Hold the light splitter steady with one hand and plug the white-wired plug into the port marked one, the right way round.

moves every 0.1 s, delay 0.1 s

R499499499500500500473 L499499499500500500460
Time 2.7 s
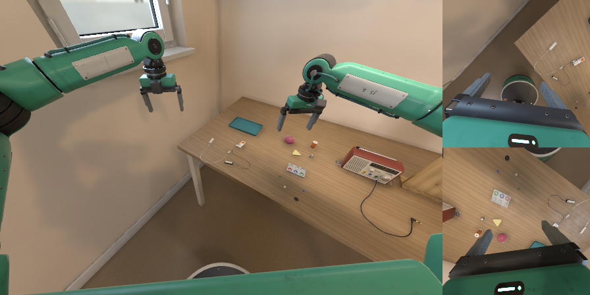C544 R578590370500600500400500493110e642548304 L450579384500600500600500508110e391536313

R498500499499502500500 L502501499500501500460
R497502500498505500500 L506505499501502500460
R494505502497509500500 L513510499501504500462
R491508504495514500500 L519515499502507500500
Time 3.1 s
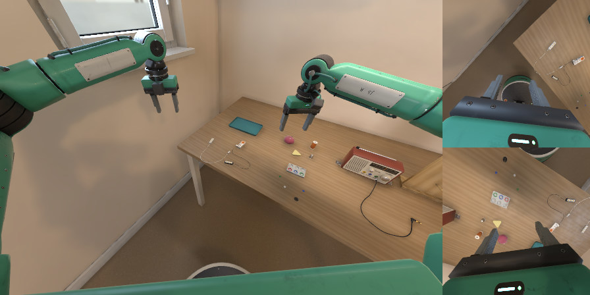C544 R576592371499600496400499503083e641548306 L455582384500600501600500503040e393537314

R487510505493519501500 L527520499502510500500
R484513506492523502500 L533525499503512500500
R482515507491526503500 L538528499503513500500e520512513
R481515508490528504500 L541529499504514499500e522511513
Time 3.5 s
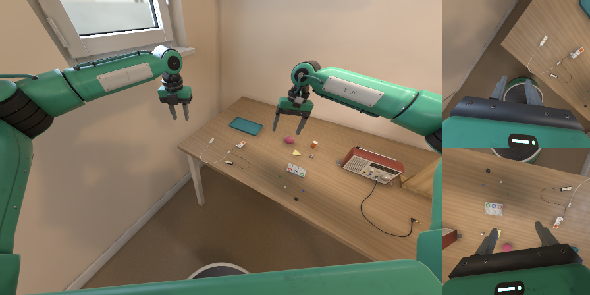C544 R570597373494599486406499533083e635550312 L467592384500600504599500487040e399542319

R480514509490529505500 L543529499504515499500
R479513509491529506500e488508511 L542529499504515499500
R479513510492529507500 L541531499503514499500
R478513511493529507500 L539532499503513498500
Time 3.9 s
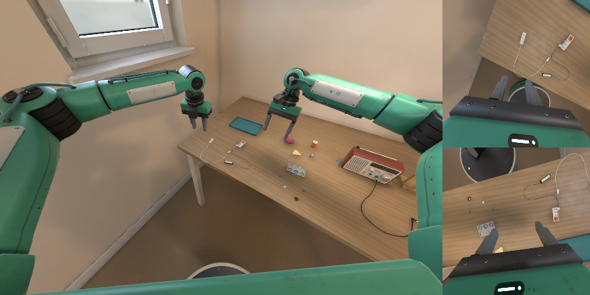C544 R562604378477595478429499570083e631554317 L486605385503600509594500466040e409548324

R478514511494529508500 L538534499503513498500
R478514511495529510500 L536536499503513498500e525521509
R479515512496529510500 L534537499503512498500e526519508
R479515513497529510500 L531536499503511498500e525522507
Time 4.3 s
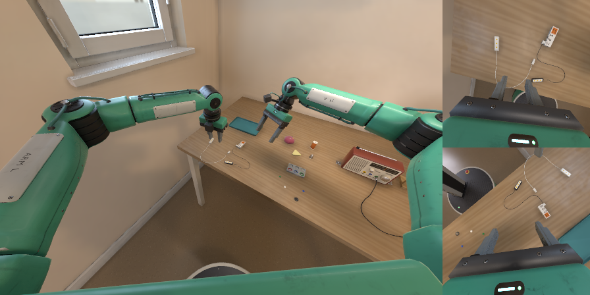C544 R552611384456589484465499594083e630560317 L502621385507599512586500449040e420556328

R479517514498529511500 L526533498503509499500
R479517515500530511500 L521527499502507499500
R480520515501529511500 L515521499501505499500
R480521515502529511500 L509513499501504499500
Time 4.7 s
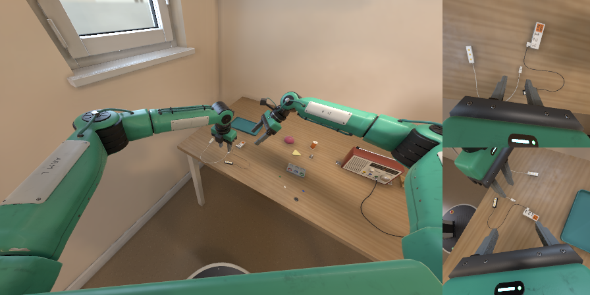C544 R543619391440580505509500600083e633567315 L511634385510599513580500439040e428565330

R481522515504529511500e503512496 L504507498
R483523515505528510500e501508498 L501502499
R485522513505524509500e497506502
R487519510504520507500
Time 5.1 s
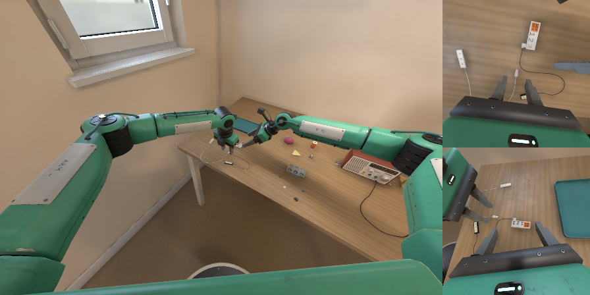C544 R536631398437568537551500586083e633570314 L513636385511599513578500438040e429566330

R491513508504515505500
R493508504503510503500
R496505501502506502500
hold
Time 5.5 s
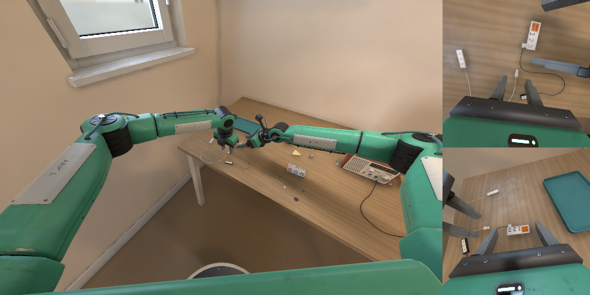C544 R534634400440564547562500579083e632570315 L513636385511599513578500438040e429566330

hold
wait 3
R498498498 L499498498
R498497498 L498498498
hold
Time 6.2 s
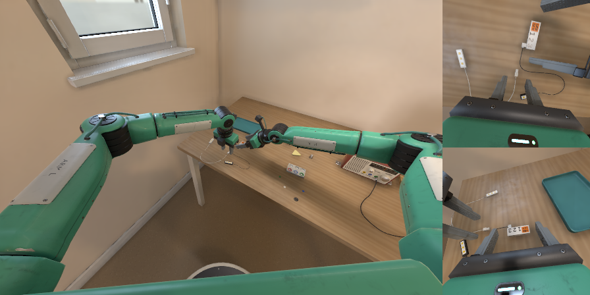C544 R533634400440564548562500578083e632570315 L513636384510599513578500438040e428566330

hold
hold
R499502500500500500484 L500501500500500500486
R499506501 L501505500
R498509502499501500500 L501509501
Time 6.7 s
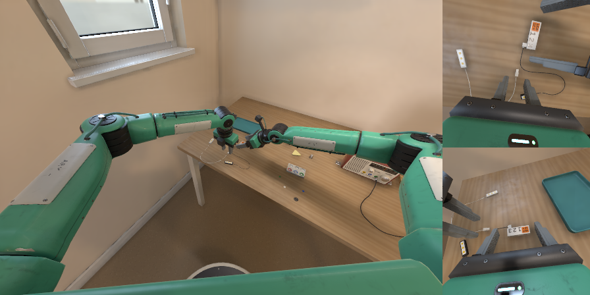C544 R533635401440564548562500578067e631571315 L513637385510599513578500438026e429567330

R497511502 L501511501501500499500
R496508502e492504506 L500511500
R497505501501500500460e495501504 L500509500
R499501500501500500460 L500505500
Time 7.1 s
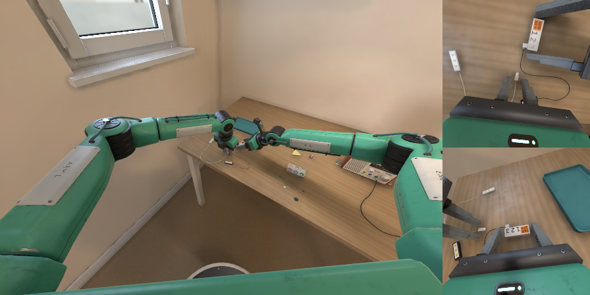C544 R533639402440564548563500578054e630572317 L514642385511598514578500438026e430569330

R500500499500500500490 L499503499
R500500499500500499490 L499501499
R499500499500500499490
hold
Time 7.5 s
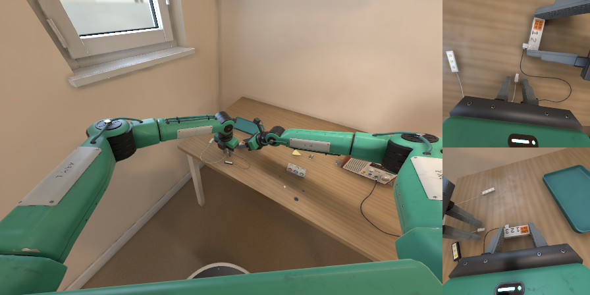C544 R533639402440564548563501578054e629572317 L513642386511598514578500438026e430570330

L499501499500500500474
hold
hold
hold
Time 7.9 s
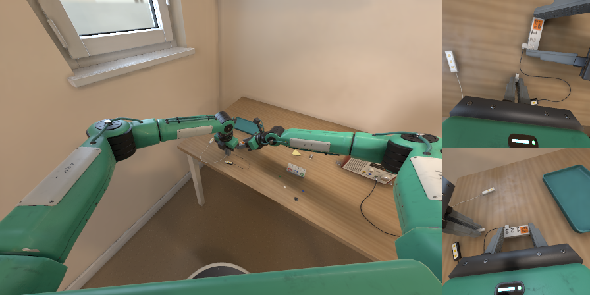C544 R532639402440564548563501578054e629572317 L514642386512598514578499438007e430570330

L498500500
L498495500
L498490499e501493501
R499500498 L499486499
L500486499
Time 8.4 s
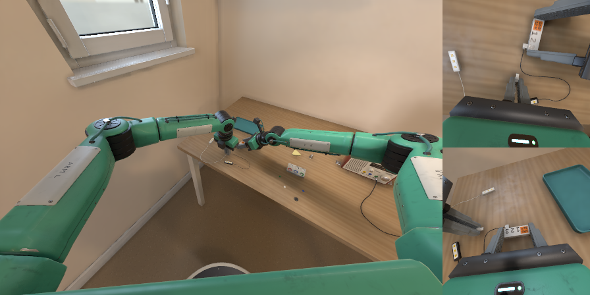C544 R532639402440564548563501578054e629572317 L513639386511598514578500438007e429567330

L500491499
hold
L499498499
hold
hold
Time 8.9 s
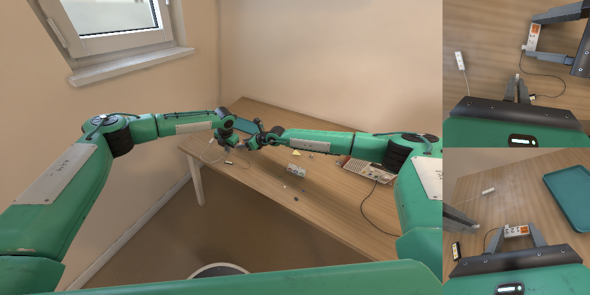C544 R533639402440564548563500578054e629572317 L513637385511598514578500438007e429566330

R499498498 L500499500500503500500
R498497497500498500500 L500498501500507500500
R497494494500494500500 L500497502500512500500
R496493491500491500500 L500496504500517500500
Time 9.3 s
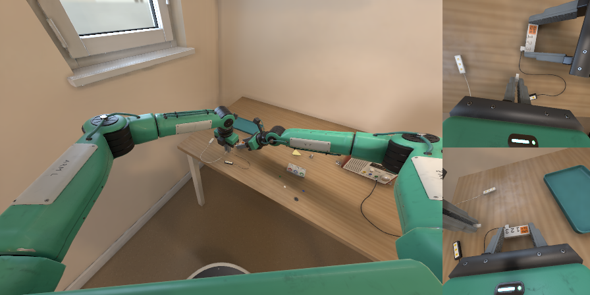C544 R532638401438564545560501580054e630572317 L514636386513598513572500430007e429567330

R495495489500488500500 L501495506500522500500
R494498487500486500500 L501496507500525501500
R494500486500485500500 L501498508500525501500e512502501
R494500486500485500500 L502498508500526500500e513503501
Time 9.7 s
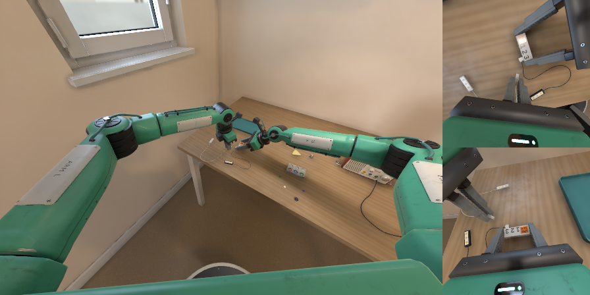C544 R530637395430565530540500592054e631577315 L514635390516599506539500408007e432568330

R494502488500487500500 L503499508500526500500e516504501
R495504490500490500500 L504502507500526500500
R497503494500494500500 L506503507501526500500
R499502497 L507503506501526500500
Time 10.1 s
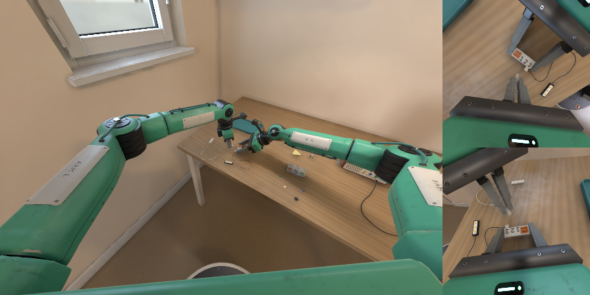C544 R529639392427564521528500596054e630582314 L517636394517598500500500400007e439570330

L508504504500523500500
L508504503500519500500
L506503502501514500500
L504501501501509500500
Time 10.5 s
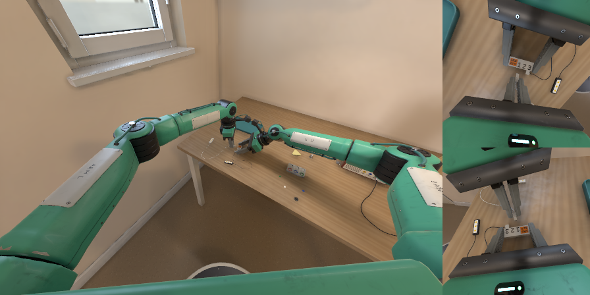C544 R528639392426564521528500596054e630582314 L520638395517598496476500403007e447572330

hold
L499499500500501500500
L499499499
hold
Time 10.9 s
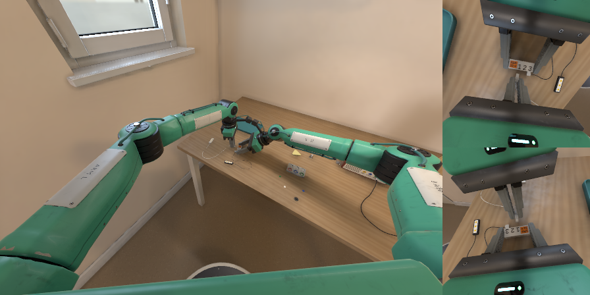C544 R529639392426564521528500596054e630582314 L520638396517599495472500404007e449573330

hold
hold
L499501499
L499502499500501499500
L499504498499501498500
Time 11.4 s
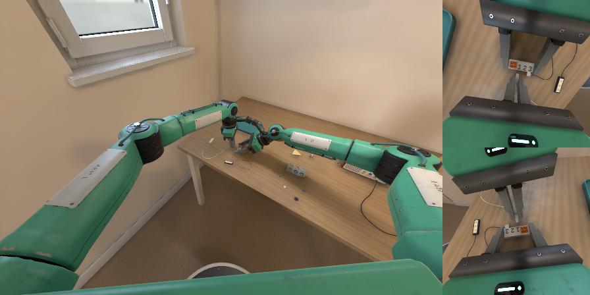C544 R528639392426564521528500596054e630582314 L520639396517598495471500404007e449573330

L500506498499500498500
L500506498
L501503498500500499500
L501501498
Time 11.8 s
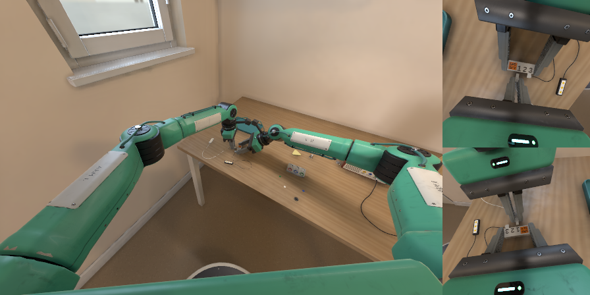C544 R528639392426564521528500596054e630582314 L521642395519598494472499404007e449575330

hold
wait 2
L500500498
L501500498
L501499498
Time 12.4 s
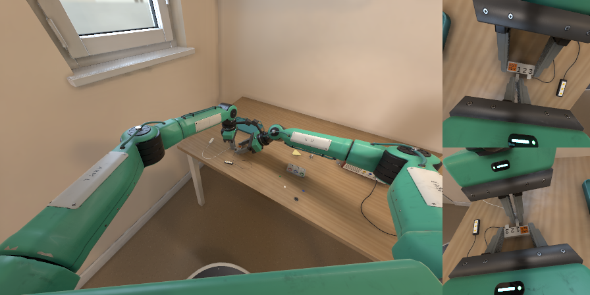C544 R529639392426564521528500596054e630582314 L521642395519598494472500404007e449575329

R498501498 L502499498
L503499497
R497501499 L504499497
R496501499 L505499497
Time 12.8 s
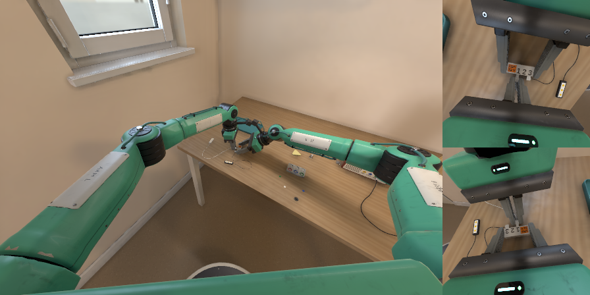C544 R529639392427564522529500596054e630582314 L522642395519598494472500404007e450575329

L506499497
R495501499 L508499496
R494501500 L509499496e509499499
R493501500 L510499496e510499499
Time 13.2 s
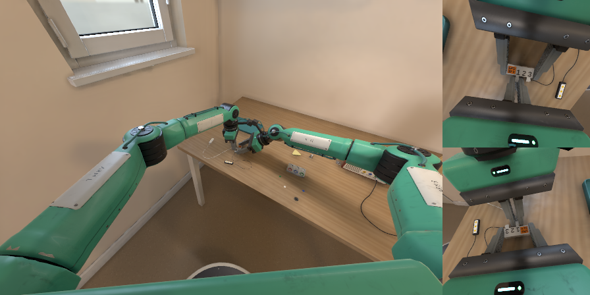C544 R529639393427565521529500596054e630581315 L523642395518598494472499404007e451575330

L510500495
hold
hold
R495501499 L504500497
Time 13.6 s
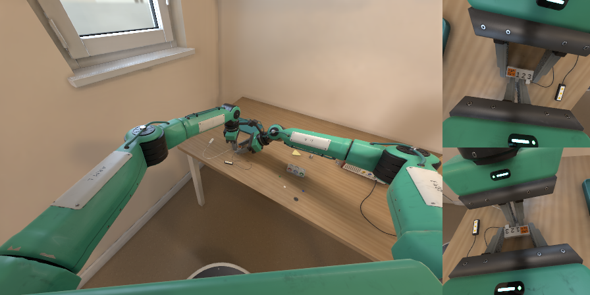C544 R529639393427565521529500596054e630582315 L524642395518598494472500404007e452575330

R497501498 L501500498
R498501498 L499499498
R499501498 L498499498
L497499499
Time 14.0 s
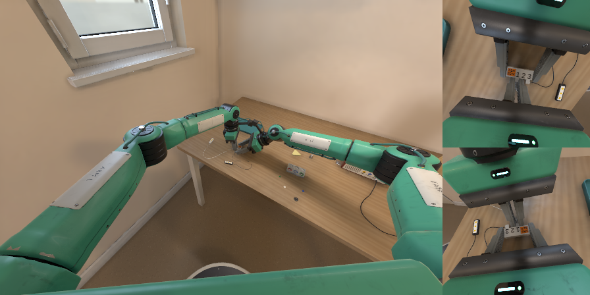C544 R528639392426564521528500596054e630582314 L524642394519598494472500404007e451575329

hold
R500501498 L498499499
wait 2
R499501498
L498499499500500500510
L498499499500500500509
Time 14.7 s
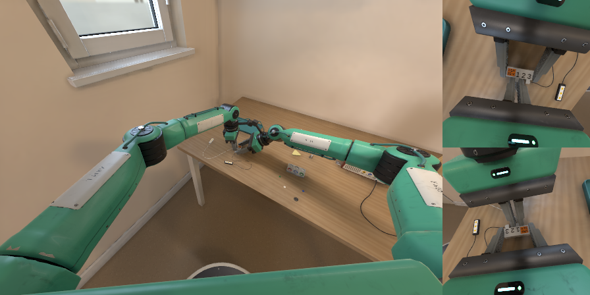C544 R528639392426564521528500596054e630582314 L524642394519598494472500404009e450575329

hold
L500499498
hold
L499497499
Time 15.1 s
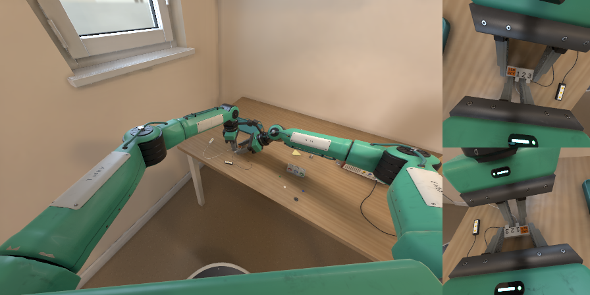C544 R528639392426564521528500596054e630582314 L523643394519598494472499404016e451575329

R499501498500500500515 L497493500
L493485501
R499499499 L489477501500500500524
R500496499 L486469502
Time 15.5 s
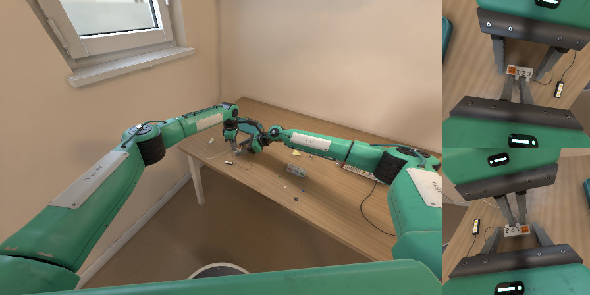C544 R528639392426564521528501596069e630582314 L521637395519598494472500404022e448573330

R502493498 L485466503e491481502
R507488497 L487471503
R512483496 L491480501
R519478494 L496490500
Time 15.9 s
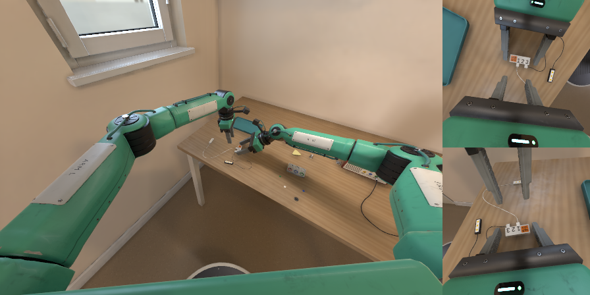C544 R531635391426564522528500596069e633580312 L516625396519598494472500404040e443565331

R524475492 L498496499
R526473492
R525475492
R519481493e511489490
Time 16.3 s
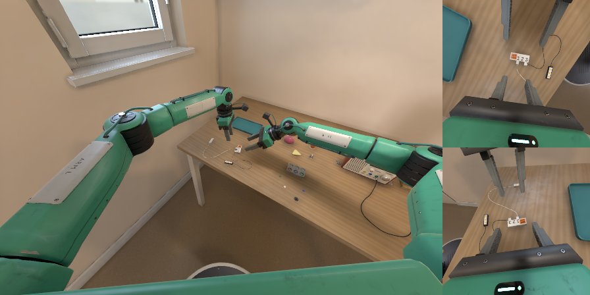C544 R543624388426564522529500596069e641575305 L516624397519598494472499404040e443565331

R512487496e505491496
R505493498e501498499
hold
hold
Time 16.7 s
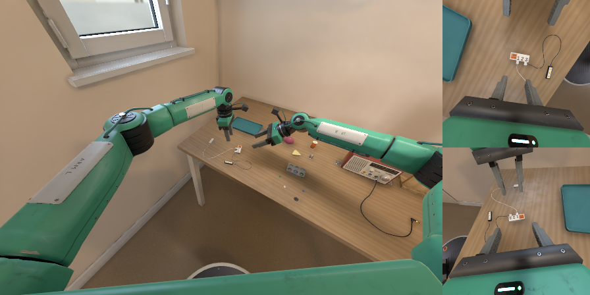C544 R546621387426564521528500596069e643573303 L516625397519598494471499404040e443565331

hold
hold
hold
hold
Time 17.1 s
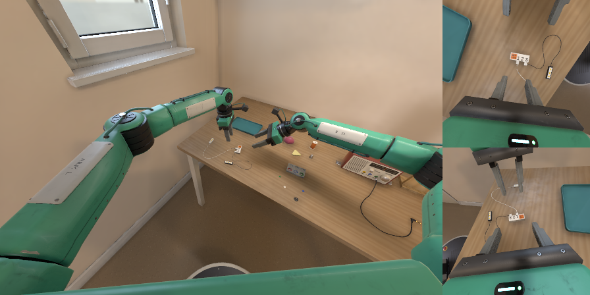C544 R546621387426564521528500596069e643573303 L516625397519598494471499404040e443565331

hold
hold
hold
hold
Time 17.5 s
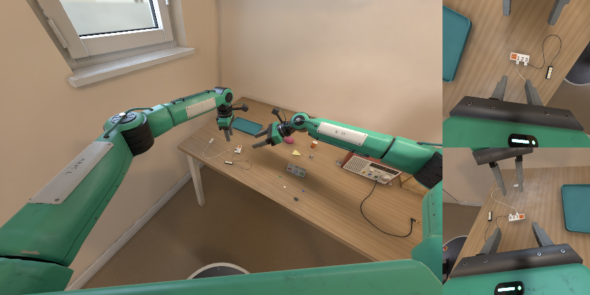C544 R546621387426564521528500596069e643573303 L516625397519598494471499404040e443565331

done
